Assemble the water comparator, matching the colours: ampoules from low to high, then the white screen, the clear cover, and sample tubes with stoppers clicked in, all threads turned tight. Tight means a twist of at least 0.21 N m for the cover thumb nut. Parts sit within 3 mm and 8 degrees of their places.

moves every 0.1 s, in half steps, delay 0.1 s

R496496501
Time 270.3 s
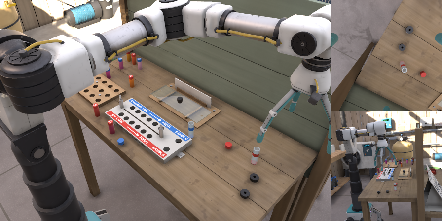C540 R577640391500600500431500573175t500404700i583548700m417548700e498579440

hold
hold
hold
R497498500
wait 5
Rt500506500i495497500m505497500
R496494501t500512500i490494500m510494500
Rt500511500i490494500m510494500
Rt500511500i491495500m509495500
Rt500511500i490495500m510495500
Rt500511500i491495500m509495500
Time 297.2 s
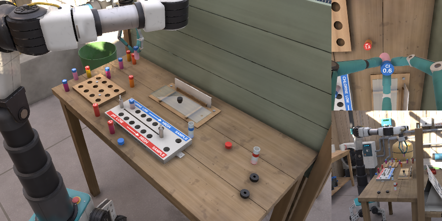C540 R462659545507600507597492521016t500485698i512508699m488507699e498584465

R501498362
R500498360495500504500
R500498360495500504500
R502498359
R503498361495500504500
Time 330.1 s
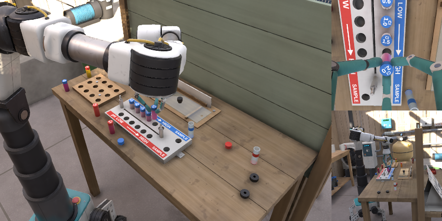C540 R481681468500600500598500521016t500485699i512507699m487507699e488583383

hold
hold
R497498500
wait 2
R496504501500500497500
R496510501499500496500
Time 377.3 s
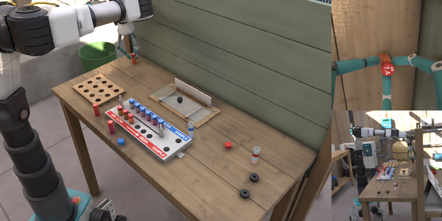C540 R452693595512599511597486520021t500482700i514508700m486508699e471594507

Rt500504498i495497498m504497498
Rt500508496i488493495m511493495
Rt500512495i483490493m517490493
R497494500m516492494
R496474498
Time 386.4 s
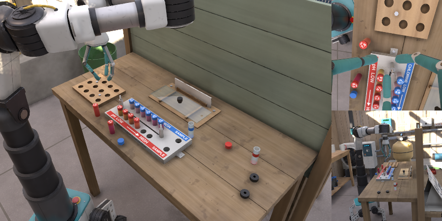C540 R431664503500600498593501537035t500476700i521512699m479512700e501577452

hold
hold
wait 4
R498498497
hold
hold
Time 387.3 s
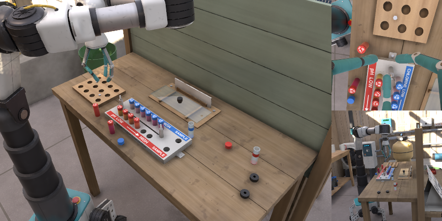C540 R431666504500600500593500537035t500476700i521512699m479512700e501578453

hold
hold
B496499495
B485495481
B471490463
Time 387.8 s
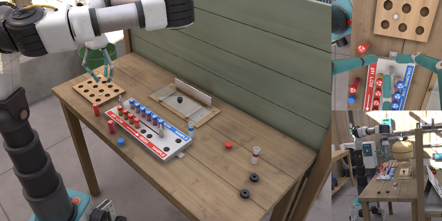C540 R432666501500600500594500535035t500476700i521512699m479512700e501578447

R499496488502500499500 B461487451
B460487450
B468489460
B484495479
hold
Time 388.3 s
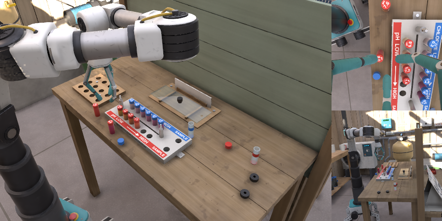C540 R439666469500600501598500521035t500476700i521512699m479512700e500578409

hold
hold
hold
hold
hold
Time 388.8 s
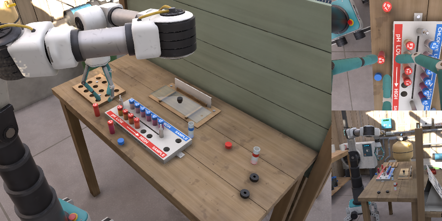C540 R437665472500600500598500521035t500476700i521512699m479512700e499577411

hold
hold
hold
hold
R486504511
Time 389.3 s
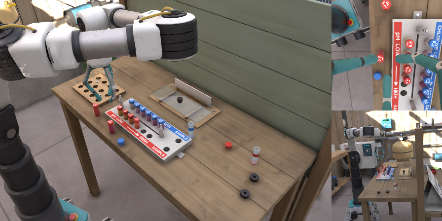C540 R438666471500600500598500521035t500476700i521512699m479512700e499578410

R472512527
R451526548
R436536568
R425544579
R422548581e468518631
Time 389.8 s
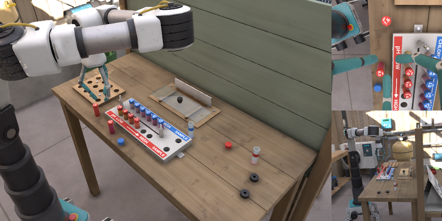C540 R431671480500600500598500521035t500476700i521512699m479512700e498578423

R432556566
R450562549
R471556528
R486542511
R494522502
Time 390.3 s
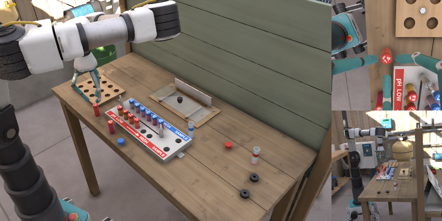C540 R419683492500600500598500521035t500476700i521512699m479512700e491585447

hold
hold
hold
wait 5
R500508497
R502520496
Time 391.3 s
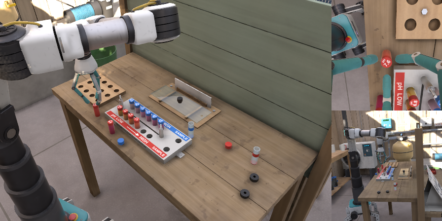C540 R419685492500600500598500521035t500476700i521512699m479512700e491586447

R502532496
R498538497
R496534498
R496526498
R497514500
